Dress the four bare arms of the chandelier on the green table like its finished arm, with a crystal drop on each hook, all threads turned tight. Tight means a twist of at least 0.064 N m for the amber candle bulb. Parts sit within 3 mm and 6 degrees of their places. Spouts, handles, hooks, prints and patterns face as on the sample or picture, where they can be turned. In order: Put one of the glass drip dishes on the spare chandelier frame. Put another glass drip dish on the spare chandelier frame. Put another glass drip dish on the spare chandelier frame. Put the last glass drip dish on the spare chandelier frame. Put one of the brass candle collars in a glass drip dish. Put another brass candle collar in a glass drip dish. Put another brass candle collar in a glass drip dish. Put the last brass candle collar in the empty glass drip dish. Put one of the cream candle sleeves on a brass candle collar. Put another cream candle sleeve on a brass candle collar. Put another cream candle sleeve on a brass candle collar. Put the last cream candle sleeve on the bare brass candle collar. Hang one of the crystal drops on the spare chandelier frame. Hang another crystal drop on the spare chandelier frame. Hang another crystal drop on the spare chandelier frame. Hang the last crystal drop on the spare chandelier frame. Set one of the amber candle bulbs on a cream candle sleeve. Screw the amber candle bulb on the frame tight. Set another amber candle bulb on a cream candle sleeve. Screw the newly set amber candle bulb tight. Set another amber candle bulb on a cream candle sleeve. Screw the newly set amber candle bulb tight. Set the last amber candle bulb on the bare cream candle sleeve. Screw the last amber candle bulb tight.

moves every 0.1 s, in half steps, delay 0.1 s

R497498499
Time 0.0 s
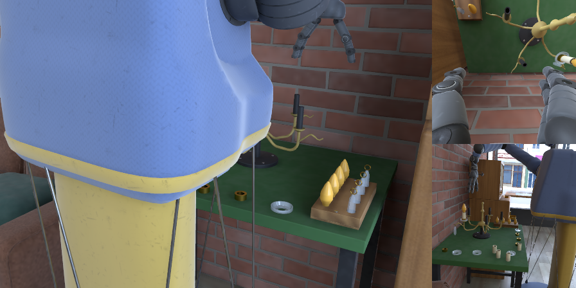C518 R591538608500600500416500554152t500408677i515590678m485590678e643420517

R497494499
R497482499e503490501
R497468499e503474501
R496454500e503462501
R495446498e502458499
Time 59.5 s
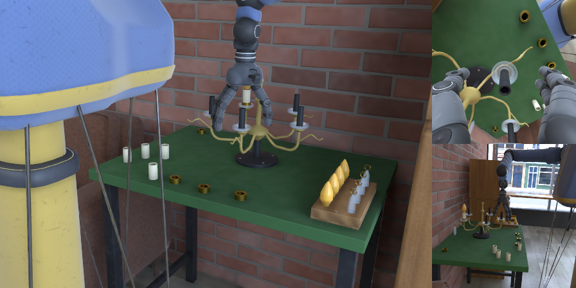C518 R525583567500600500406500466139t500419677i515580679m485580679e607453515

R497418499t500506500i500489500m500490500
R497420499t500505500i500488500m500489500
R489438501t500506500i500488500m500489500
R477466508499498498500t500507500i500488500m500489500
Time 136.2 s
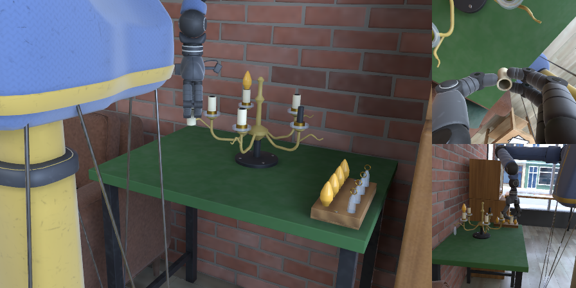C518 R490578564500600501508501400016t500478659i515514660m485518660e584451547

R591434515e563438409
R596440515
R598446516
R601454516
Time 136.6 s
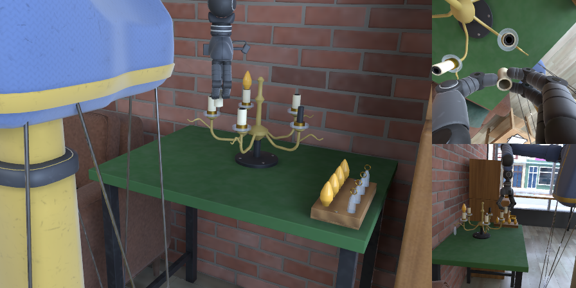C518 R510565567500600501508501400016t500478659i515514660m485518660e598438528

R604460517
R607472518e539480411
R608482517e533488420
R610490516499500498500i500497499m500493496e531498425
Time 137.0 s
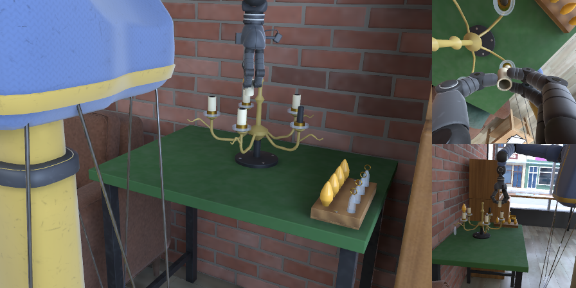C518 R533558571499600500509500400016t500478659i515514660m485518660e608432508

R611496518e528502431
R607502515e522508442
R600506515e518508451
R582510511
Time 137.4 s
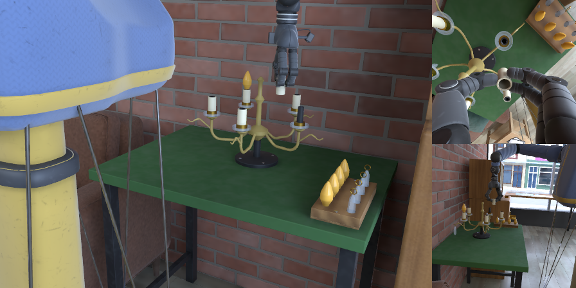C518 R557558574499600500509500400016t500478659i515514660m485518660e613431494

R559514510
R531518506
R508518502
R497510499
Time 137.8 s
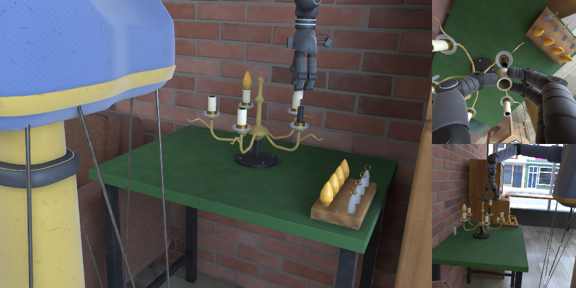C518 R568562576500600500509500400016t500478659i515514660m485518660e615434489

hold
hold
R504502500498500501500
R512510500494500501500
